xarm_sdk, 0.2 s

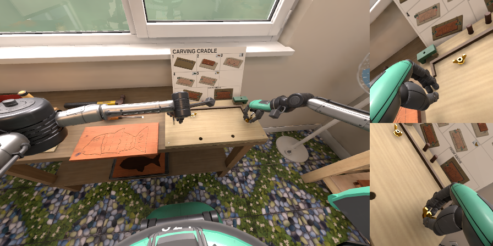R 505 -380 36, 0 0 -100, 87 48 0, 9, tips 15 34 125, 24 58 126, 6 58 126, -10 41 59, -22 40 54. L 504 -30 70, 0 -1 -100, -99 -15 0, 1, tips 15 -39 124, 24 -56 125, 6 -55 125, -10 -41 62, -21 -40 56. Base. Head -6 44. Camera 141 -9 511, 61 -8 -79, -10 -99 1
right.set_servo_cartesian([505.2, -380.0, 36.0, 180.0, 0.1, 119.0])
right.set_gripper_position(79)
right.move_thumb(15.1, 34.0, 124.7)
right.move_index(24.2, 57.5, 125.6)
right.move_middle(6.2, 58.2, 125.7)
right.move_ring(-10.4, 41.2, 59.2)
right.move_little(-21.5, 40.2, 53.7)
left.set_servo_cartesian([504.0, -30.4, 69.5, -179.9, -0.5, -81.6])
left.set_gripper_position(12)
left.move_thumb(15.1, -38.9, 124.2)
left.move_index(23.9, -55.6, 125.3)
left.move_middle(6.1, -54.8, 125.2)
left.move_ring(-10.0, -40.6, 62.3)
left.move_little(-21.3, -39.8, 56.2)
base.move(0.0, 0.0, 0.0)
head.move(-6.1, 43.9)

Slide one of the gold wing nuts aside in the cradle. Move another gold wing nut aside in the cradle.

right.set_servo_cartesian([490.8, -394.6, 36.6, 180.0, 0.0, 110.5])
right.set_gripper_position(0)
right.move_thumb(16.0, 41.9, 122.6)
right.move_index(23.7, 54.4, 124.4)
right.move_middle(6.5, 55.0, 124.4)
right.move_ring(-10.6, 41.5, 59.0)
right.move_little(-21.1, 40.1, 53.6)
left.set_servo_cartesian([521.6, -46.4, 82.1, -179.9, -0.5, -83.1])
left.set_gripper_position(249)
left.move_thumb(15.1, -24.7, 124.2)
left.move_index(23.9, -68.6, 125.3)
left.move_middle(6.1, -68.8, 125.2)
left.move_ring(-10.0, -38.9, 64.9)
left.move_little(-21.3, -39.9, 58.2)
base.move(0.0, 0.1, 0.0)
